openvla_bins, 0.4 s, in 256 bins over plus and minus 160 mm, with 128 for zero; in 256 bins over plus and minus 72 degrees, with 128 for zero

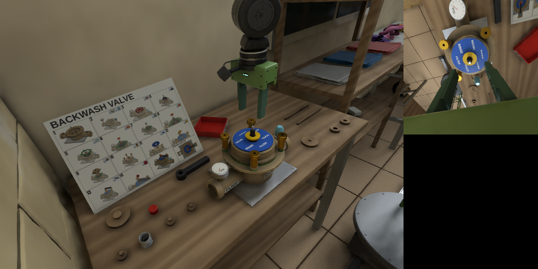R 138 -63 590, 11 81 57, -60 -41 69, 57. Base. Camera 529, -11 -81 -57

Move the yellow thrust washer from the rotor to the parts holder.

138 172 158 128 128 128 140 128 128 128
